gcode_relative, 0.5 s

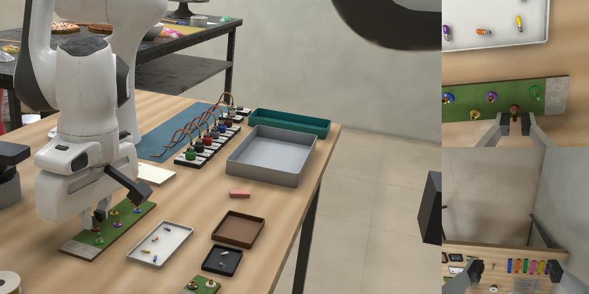R 694 -360 241, 0 0 -100, 0 -100 0, 80. L 227 -36 30, 4 -2 -100, -22 -98 1, 14. Camera 575 -658 444, -21 90 -37, 97 25 7

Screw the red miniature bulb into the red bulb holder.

T2 G91 G1 X-0.3 Y-0.6 Z0.0 A0.2 B0.1 C63.3 S14.0
